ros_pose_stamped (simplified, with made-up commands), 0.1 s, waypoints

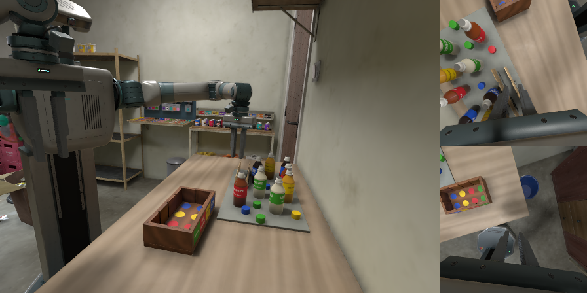R 479 -189 1055, 0 0 -100, 0 -100 0, 26. L 530 433 931, 0 0 -100, -99 -15 0, 26. Base. Camera 978 -325 1180, -56 79 -24, 81 59 4
right_pose: {position: {x: 0.4791, y: -0.1891, z: 1.0547}, orientation: {x: 1.000, y: 0.000, z: 0.000, w: 0.000}}
right_gripper: {position: 0.0260}
left_pose: {position: {x: 0.5295, y: 0.4333, z: 0.9313}, orientation: {x: 0.757, y: -0.654, z: 0.001, w: 0.002}}
left_gripper: {position: 0.0262}
base: {forward: 0.0000, left: 0.0000, turn_left: 0.000}

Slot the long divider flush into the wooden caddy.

right_pose: {position: {x: 0.4801, y: -0.1889, z: 1.0541}, orientation: {x: 1.000, y: 0.000, z: -0.001, w: 0.000}}
left_pose: {position: {x: 0.5279, y: 0.4415, z: 0.9201}, orientation: {x: 0.823, y: -0.567, z: -0.003, w: 0.000}}
base: {forward: -0.0007, left: -0.0001, turn_left: 0.000}
